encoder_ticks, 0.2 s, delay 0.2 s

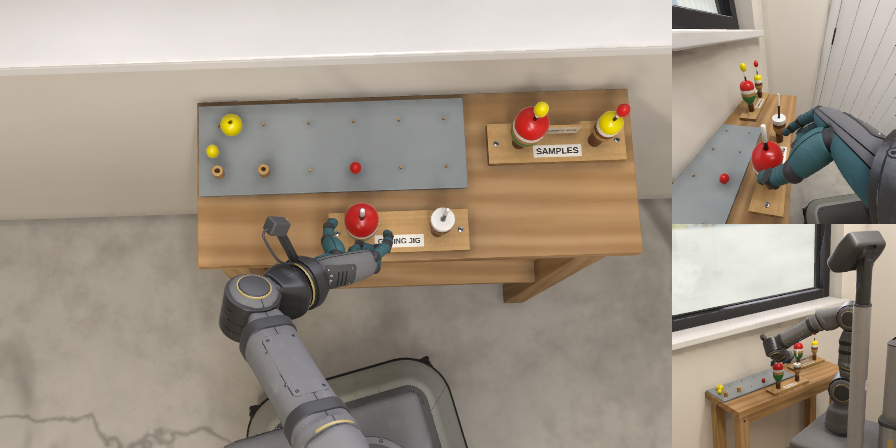R joints -16 -10 1 133 123 -72 -3, 392 -76 136, 62 -30 -73, -46 -89 -3, 40, tips 13 3 105, 12 75 106, 5 37 62. Torso joints 443. Camera 187 6 1318, 18 -5 -98, -27 -96 -1
1865,1935,2056,3560,3443,1233,2010,40,13,3,105,12,75,106,5,37,62,443

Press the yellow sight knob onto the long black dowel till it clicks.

1816,1904,2097,3555,3429,1273,1935,24,13,15,105,12,65,106,5,37,62,443
